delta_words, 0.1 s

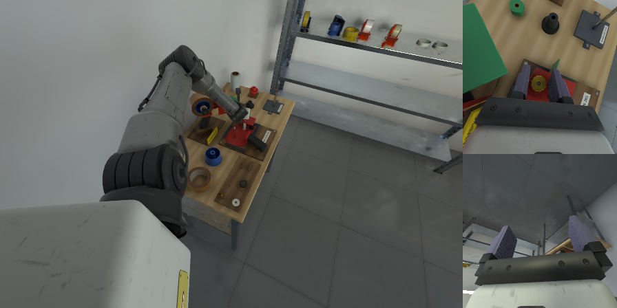R 447 366 -206, 6 99 10, -97 8 -23, 94. L 52 686 757, 15 67 73, 98 -1 -20, 35. Base. Head 86 54. Camera 788, 0 81 58, 100 0 0

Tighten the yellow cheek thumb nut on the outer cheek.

R right 0 L away 1 ccw 17 open 6 B500500500
